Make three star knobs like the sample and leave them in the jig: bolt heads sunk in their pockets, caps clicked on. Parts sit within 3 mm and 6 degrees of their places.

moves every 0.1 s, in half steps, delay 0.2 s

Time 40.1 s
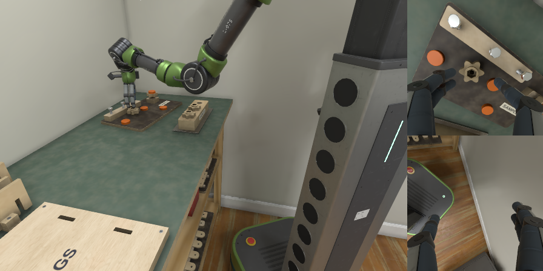C528 R635619473500592539540464584126t500425646i512574647m488574647e657536385 L418588496499600500488500599068t500543646i512458646m488458647e495544438

hold
hold
L502514499
L505528497t500496500i500503500m500503500
L505538497t500498500i500502500
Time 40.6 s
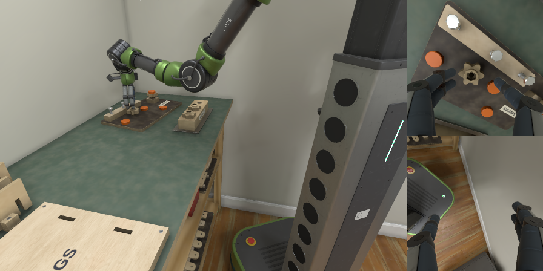C528 R635619473500592539540464584126t500425646i512574647m488574647e657536385 L418589496500600500487500599068t500543646i512458646m488458647e495544438

L504538499t500496500i500504500m500503500
L504528499t500499500i500501500m500501500
hold
Lt500501500
Lt500496500i500504500m500504500
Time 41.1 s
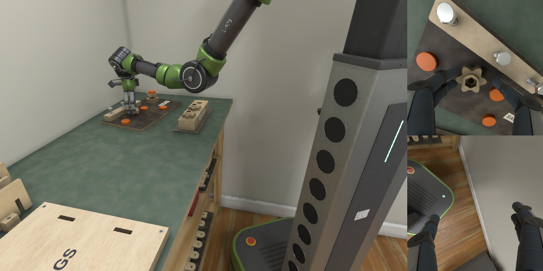C528 R635619473500592539540464584126t500425646i512574647m488574647e657536385 L418595496500600500487500599062t500540646i512461646m488460647e496544438

Lt500488500i500512500m500512500
Lm500512500
Lt500489500i500511500m500512500
Lt500498499i500501500m500501500
Lt500494498i500503499m500503499
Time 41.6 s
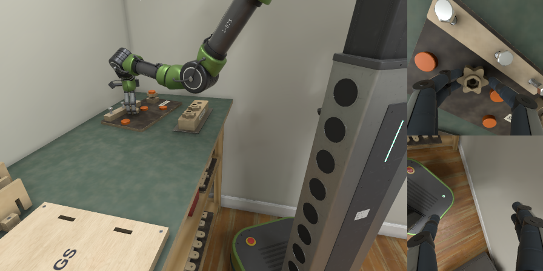C528 R635619473500592539540464584126t500425646i512574647m488574647e657536385 L418596496500600500487500599045t500532646i512470647m488469647e496544438

Lt500490497i500506498m500506498
Lt500490497
Lt500489497i500509498m500509498
Lm500509498
hold
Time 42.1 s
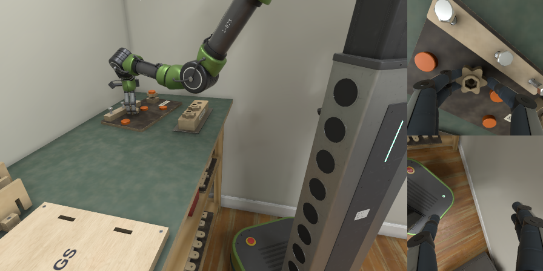C528 R635619473500592539540464584126t500425646i512574647m488574647e657536385 L418596496500600500487500599041t500528645i512470646m488470646e496544438

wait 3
L502496499
hold
hold
L506472499503502505500
L513446499507504512500
L529424501513506522500
L550418504520508529500
L574426508524510535500
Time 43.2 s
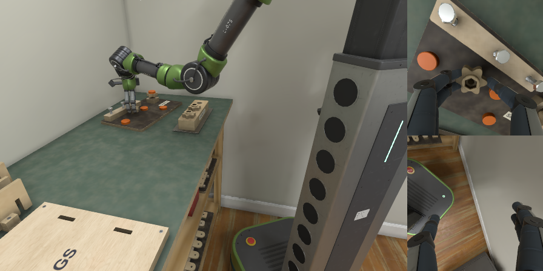C528 R635619473500592539540464584126t500425646i512574647m488574647e657536385 L419591496497600502488497599041t500528644i512470646m488470646e499546436

L594438511528512536500
L612454513528516536500
L626464514529518532500
L636474517524520527500
L642482518519520517500
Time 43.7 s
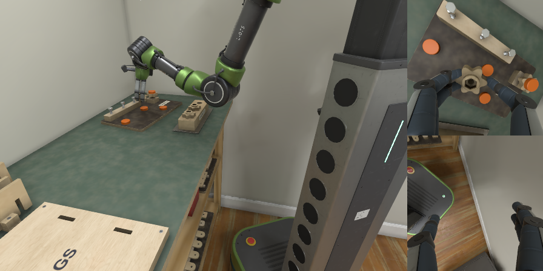C528 R635619473500592539540464584126t500425646i512574647m488574647e657536385 L434579499475595520499479598041t500528644i512470646m488470646e520556426

L641490520509520506500
L641494522501520496500
L638498524489520485500
L636498525480520479500
L628498525472520472500
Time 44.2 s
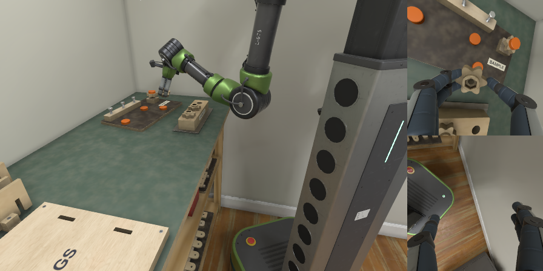C528 R635619473500592539540464584126t500425646i512574647m488574647e657536385 L461576503471590531514471595041t500528644i512470646m488470646e537559416

L620502523466518471500
L610506521463514473500
L602516521461512474500
L581532516466510477500
L557544512473506483500
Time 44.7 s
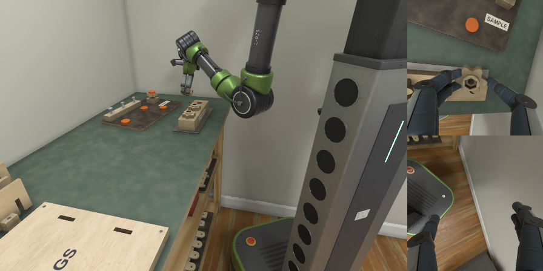C528 R635619473500592539540464584126t500425646i512574647m488574647e657536385 L485577508490598515521487597041t500528644i512471646m488470646e535559421

L533538506482504489500
hold
hold
hold
hold
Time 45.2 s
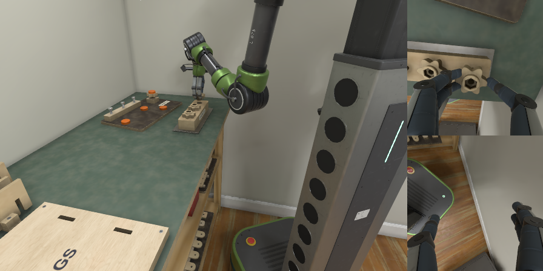C528 R635619473500592539540464584126t500425646i512574647m488574647e657536385 L494583509499600500524500597041t500528644i512471646m488470646e534558424

hold
hold
L500500498
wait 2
L498502500498500500500
L498508500496498501500
L498510500494498501500
L500512500
L500512500
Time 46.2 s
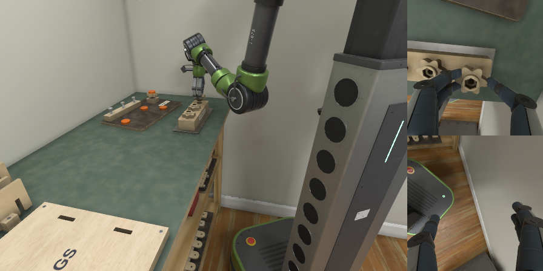C528 R635619473500592539540464584126t500425646i512574647m488574647e657536385 L494584509499600499524502597041t500528644i512471646m488470646e533558425

L500512500
L500512498
L500512498
L500512498
L500514498
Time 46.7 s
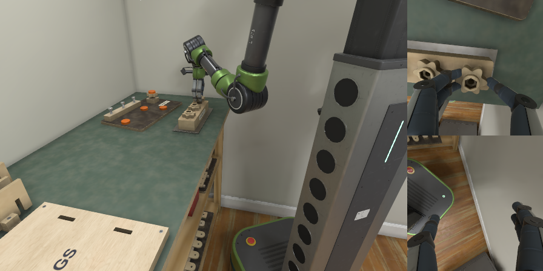C528 R635619473500592539540464584126t500425646i512574647m488574647e657536385 L494587509499600497524503597041t500528644i512471646m488470646e533558425

L500514500
L500514500
hold
hold
Lt500494499i500506499m500505499
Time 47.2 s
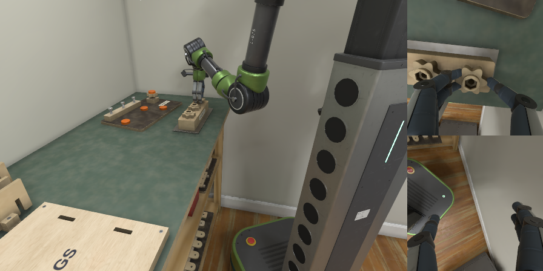C528 R635619473500592539540464584126t500425646i512574647m488574647e657536385 L494589509499600497524503597040t500528644i512471646m488471646e534558424

Lt500499500i500501500m500501500
Lt500501500i500499500m500499500
Lt500502500i500497500m500497500
Lt500503500i500496500m500496500
Lt500506500i500494500m500494500
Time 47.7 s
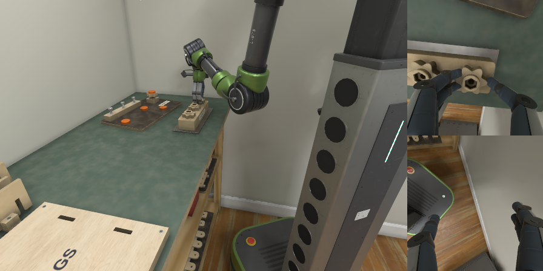C528 R635619473500592539540464584126t500425646i512574647m488574647e657536385 L494589509499600497524503597042t500529645i512470646m488470646e534558424

Lt500507500i500492500m500493500
Li500492500m500493500
Lt500503501m500495500
Lt500502501i500499500m500499500
Li500501500m500501500
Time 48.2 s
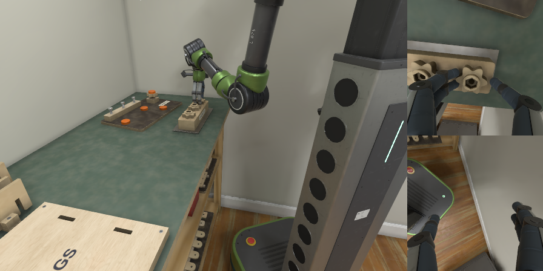C528 R635619473500592539540464584126t500425646i512574647m488574647e657536385 L494589509499600497524503597056t500536645i512463646m488463646e534558424

hold
Li500502500
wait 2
L497474497505500503500t500494500i500505500m500506500
L491448496511498507500t500488500i500512500m500512500
L468432494522496512500t500488500m500512500
L445434491531494518500t500493500i500507500m500507500
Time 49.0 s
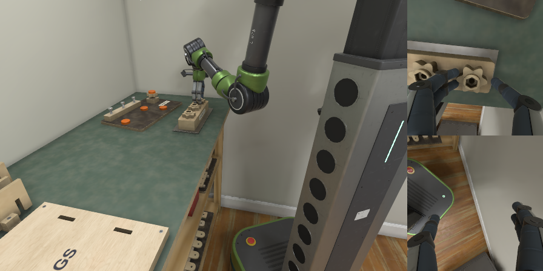C528 R635619473500592539540464584126t500425646i512574647m488574647e657536385 L494586509498600499524501597050t500534646i512467646m488467646e534558424

L422446489536494521500t500496499
L408462488539492526500t500497500i500503500m500503500
L394476486538490528500t500497499i500502500m500502500
L384486486536488529500t500493498i500505499m500505499
L374492486532488530500t500499500i500501500m500501500
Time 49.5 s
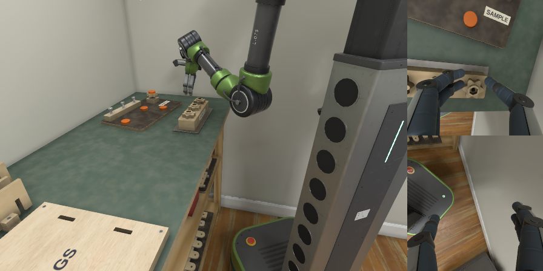C528 R635619473500592539540464584126t500425646i512574647m488574647e657536385 L479576508484596521520482596033t500525645i512475646m488475646e536559419

L368498486526486527500t500496499i500503499m500503499
L363498487518486521500t500502502i500501501m500501501
L361500489507484514500t500498500i500502500m500502500
L359498488497484503500t500502501i500500501m500500501
L358498490489484495500
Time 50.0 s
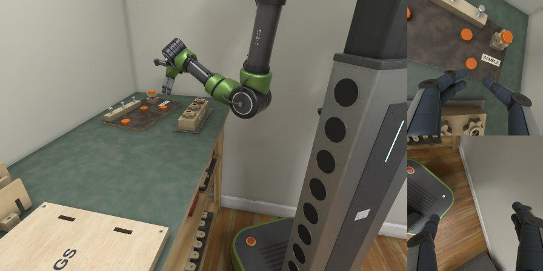C528 R635619473500592539540464584126t500425646i512574647m488574647e657536385 L453575506467588534516470594027t500522645i512478646m488478646e533558420

L358496490481486485500
L360496490475488475500
L366498492473488469500t500501500
L374500494471490466500
L382508494470490464500
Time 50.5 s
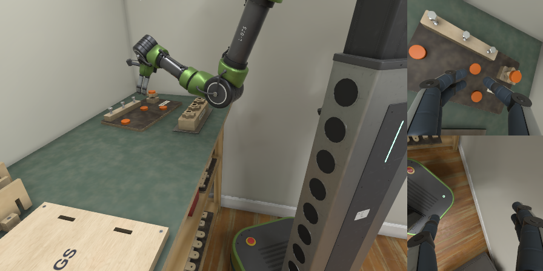C528 R635619473500592539540464584126t500425646i512574647m488574647e657536385 L428576504472593522506478597029t500523645i512477647m488477647e515554430

L395516493472492464500
L417532494477494468500
L444544494481494475500
L472538495490496483500
hold
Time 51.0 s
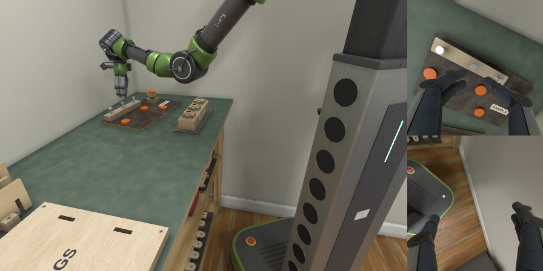C528 R635619473500592539540464584126t500425646i512574647m488574647e657536385 L407580503495600503497496600029t500524645i512477647m488477647e488538442

L499508498499500498500
hold
hold
hold
L504508501t500497500i500503500m500503500
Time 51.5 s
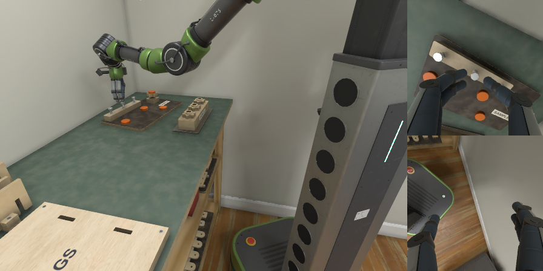C528 R635619473500592539540464584126t500425646i512574647m488574647e657536385 L404584503500600500496500600029t500524645i512477647m488477647e481531445

L506518501t500496499i500504499m500504499
L506526501t500498500i500502500m500502500
L506526501t500495499i500505499m500505499
L504518499t500500501i500500501m500500501
Li500499500m500499500
Li500498500m500498500
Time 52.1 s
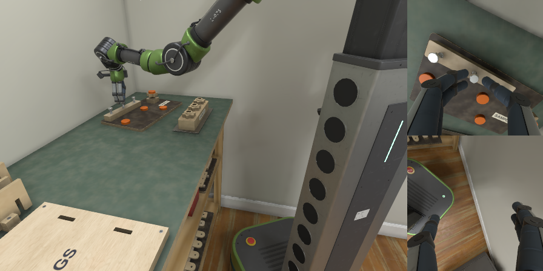C528 R635619473500592539540464584126t500425646i512574647m488574647e657536385 L405588503500600500496500600021t500520645i512481646m488481646e482532445

Lt500496500i500505500m500505500
Lt500494500i500505500m500505500
hold
Lt500494500i500505500m500505500
Lt500494500i500505500m500505500
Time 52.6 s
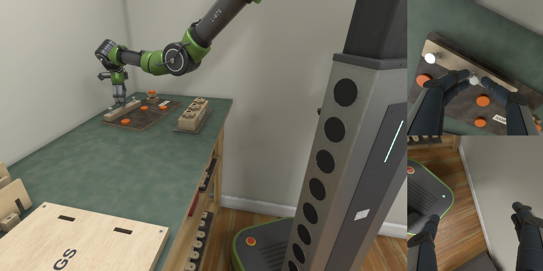C528 R635619473500592539540464584126t500425646i512574647m488574647e657536385 L405589503500600500496500600015t500516646i512484647m488484647e482532445

Lt500494500i500505500m500505500
Lt500500499i500506500m500500499
Li500507499m500500499
Li500507499
Lt500498499i500505499
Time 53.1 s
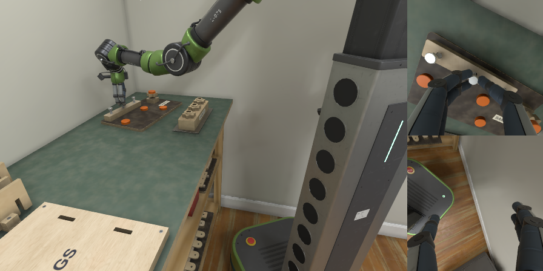C528 R635619473500592539540464584126t500425646i512574647m488574647e657536385 L405589503500600500496500600009t500513647i512487648m488487647e482532445

Lt500491497i500505498m500505499
Lt500485494i500509496m500509497
Lt500482492i500513494m500513495
Lt500486494i500512494m500510496
Lt500490496i500510495m500509497
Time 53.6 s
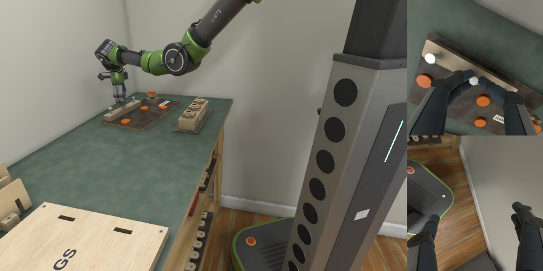C528 R635619473500592539540464584126t500425646i512574647m488574647e657536385 L405589503500600500496500600007t500513645i512490648m488487647e482532445

hold
hold
hold
hold
L502496499
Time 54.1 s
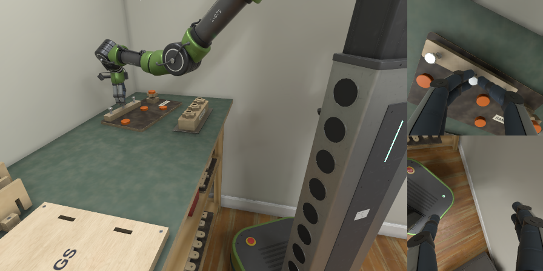C528 R635619473500592539540464584126t500425646i512574647m488574647e657536385 L405589503500600500496500600006t500512645i512490647m488487647e482532445

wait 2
L502472499
L504448499501500502500
L508424500506502508500
L519412498511502515500
L539412499517504525500
L562418499523506532500t500489496m500510496
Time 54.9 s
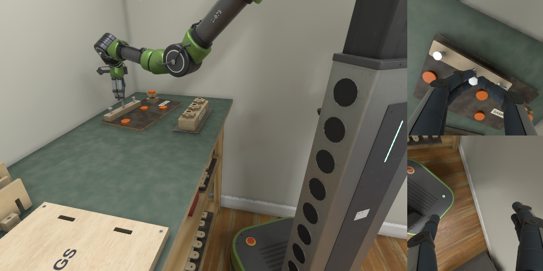C528 R635619473500592539540464584126t500425646i512574647m488574647e657536385 L405580503496600502497497600006t500512645i512490647m488487647e484534444

L584432500526508537500t500488495i500512495m500511495
L601444500528508538500t500486494i500513495m500512495
L617458500530510538500t500485493i500513494
L630468501531512534500m500512495
L639476503528514529500
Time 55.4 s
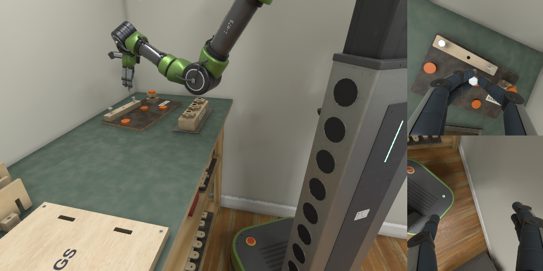C528 R635619473500592539540464584126t500425646i512574647m488574647e657536385 L420567504474595519504481598006t500512645i512490647m488488646e503549435

L643484504523514522500
L645490505516516512500
L645494505507516504500
L645496507500516492500
L642498508490516483500
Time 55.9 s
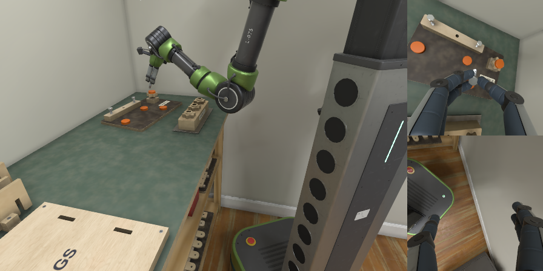C528 R635619473500592539540464584126t500425646i512574647m488574647e657536385 L444564505463586535516469594005t500512645i512490647m488488646e524557425

L638498509481516475500
L632498510472514471500
L624500508466512469500
L615502510464510469500
L609510510462510470500
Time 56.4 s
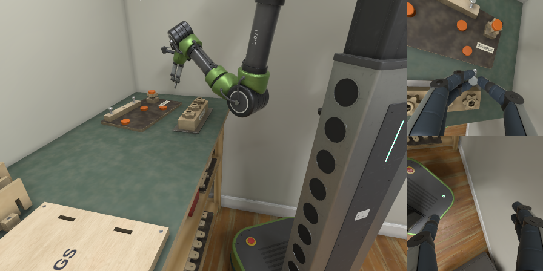C528 R635619473500592539540464584126t500425646i512574647m488574647e657536385 L472564507478593530522475594005t500512645i512490647m488488646e533558420

L600520510462508472500
L581536507464506477500
L557546504471506483500
L533540502482504489500t500491497i500510496m500509496
L515524499
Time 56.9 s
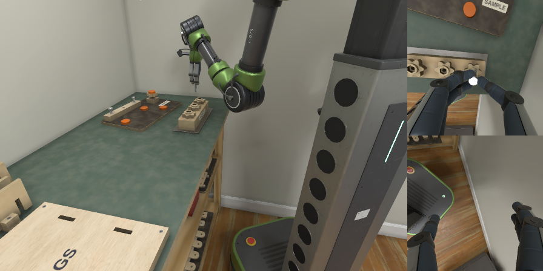C528 R635619473500592539540464584126t500425646i512574647m488574647e657536385 L492569508497600504525496597005t500512645i512490647m488488646e531557427

hold
Lt500490496i500509496
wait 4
L500500500
hold
hold
hold
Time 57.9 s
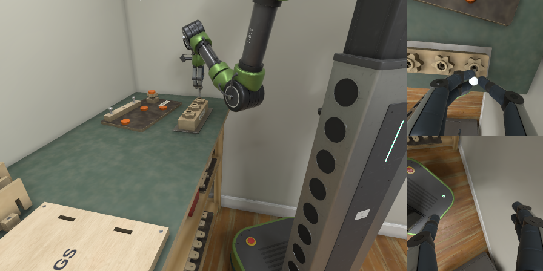C528 R635619473500592539540464584126t500425646i512574647m488574647e657536385 L494572508500600501526500597006t500513645i512490647m488488646e531557428

L500502498
L500506498498500501500
L500510498497502503500
L500514500
L500514500
L500514498
L500514498
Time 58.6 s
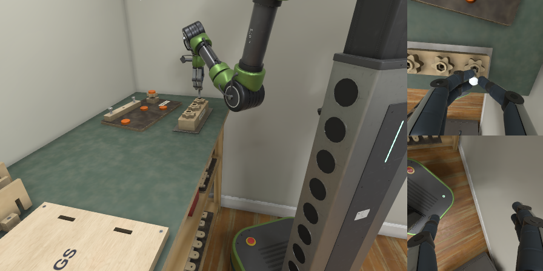C528 R635619473500592539540464584126t500425646i512574647m488574647e657536385 L494574509499600499526501596006t500513645i512490647m488488646e531557428

L500514498
L500516498
L502516499
L502516499
L502514500
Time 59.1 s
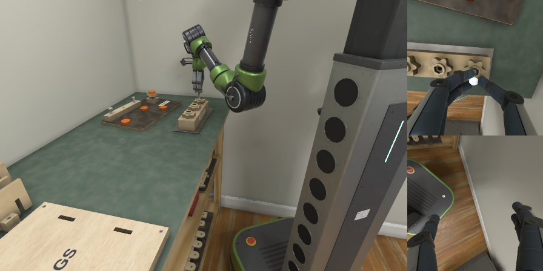C528 R635619473500592539540464584126t500425646i512574647m488574647e657536385 L494576509498600499527501596006t500513645i512490647m488488646e532558427

L500514500
L500514500
L500514498
L500514498
L500514498
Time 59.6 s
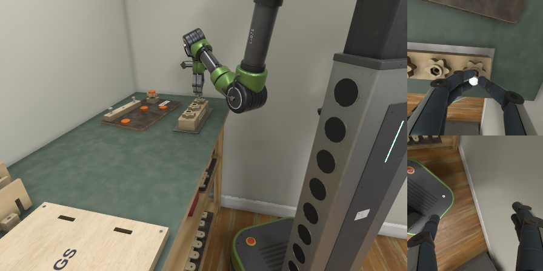C528 R635619473500592539540464584126t500425646i512574647m488574647e657536385 L494580509498600499526501596006t500513645i512490647m488488646e533558425

L500516498
L500516498t500491496i500508497m500507497
Lt500496499i500503499m500503499
Lt500501500i500499500m500499500
Lt500502500i500498500m500498500
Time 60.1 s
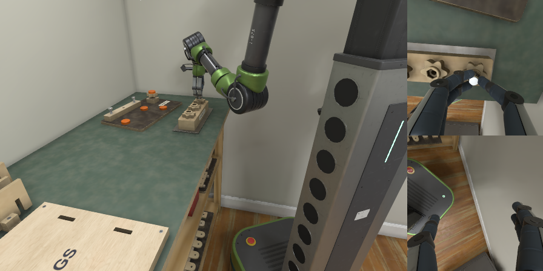C528 R635619473500592539540464584126t500425646i512574647m488574647e657536385 L494583508498600499527501596006t500513645i512490647m488488646e534558424

Lt500503500i500497500m500497500
Lt500504500i500496500m500496500
Lt500506500i500491499m500493500
hold
Lt500503500i500495500m500498501
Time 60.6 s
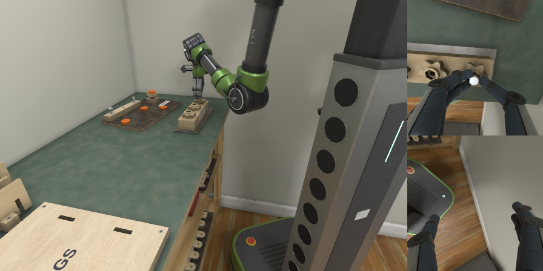C528 R635619473500592539540464584126t500425646i512574647m488574647e657536385 L494584508498600499526501596014t500517646i512486647m488484646e534558424

hold
Lm500501500
Li500501500
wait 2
L496476499503498503500t500503500i500497500m500496500
L487454501511494505500
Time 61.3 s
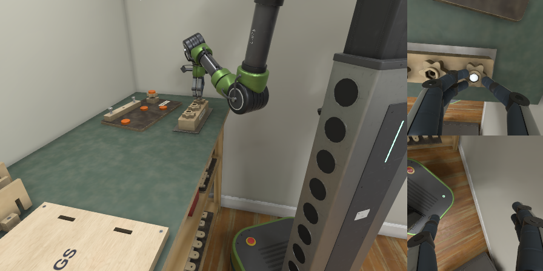C528 R635619473500592539540464584126t500425646i512574647m488574647e657536385 L494584508498600499526501596023t500520646i512481647m488481646e534558424

L464444504520490511500m500497500
L441450506529486515500
L422466508535482519500
L411480509538478520500
L405490510538476522500
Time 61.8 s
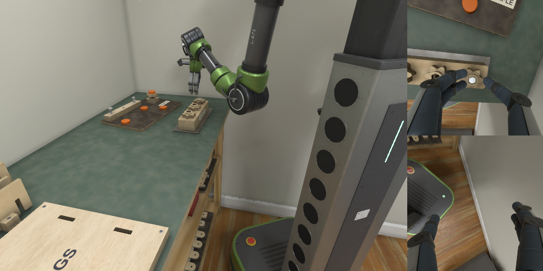C528 R635619473500592539540464584126t500425646i512574647m488574647e657536385 L486575510491599512520490597029t500523646i512478647m488478646e534558423

L398496512536474521500
L389498514533470518500
L379500516531468516500
L370500518524464510500
L364500518516462504500
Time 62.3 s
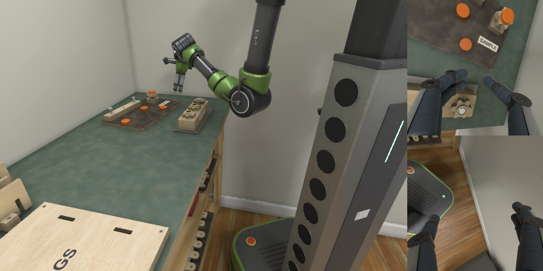C528 R635619473500592539540464584126t500425646i512574647m488574647e657536385 L468574513477592530507470595029t500523646i512478647m488478646e535559420

L363498520506462493500
L363496522496462484500
L371496524487466476500
L379498522482468473500
L388500520477472470500
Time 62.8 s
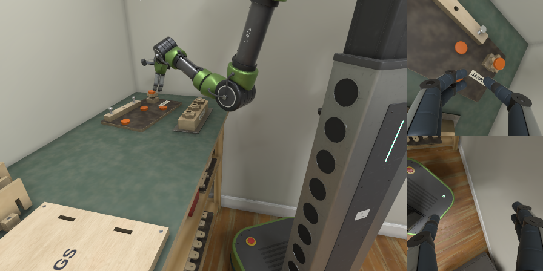C528 R635619473500592539540464584126t500425646i512574647m488574647e657536385 L441574517471591530483465592029t500523646i512478647m488478646e524556428

L395504517475474467500
L401514517473476467500
L410526515473478467500
L432538510476482471500
L453546507480488479500
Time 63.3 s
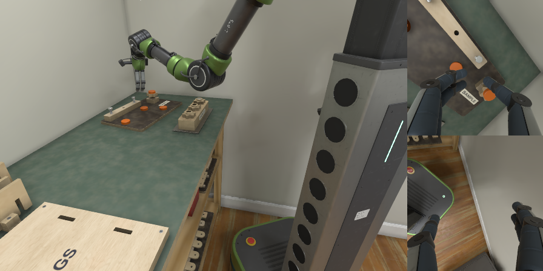C528 R635619473500592539540464584126t500425646i512574647m488574647e657536385 L418577520490599509459488590029t500523646i512478647m488478646e497541447

L477538501489492487500
L492522500
hold
hold
hold
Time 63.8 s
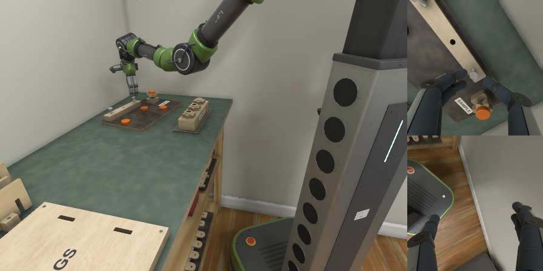C528 R635619473500592539540464584126t500425646i512574647m488574647e657536385 L412584521500600500453500588029t500523646i512478647m488478646e489533453

hold
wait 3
L505496497
hold
hold
L502496499
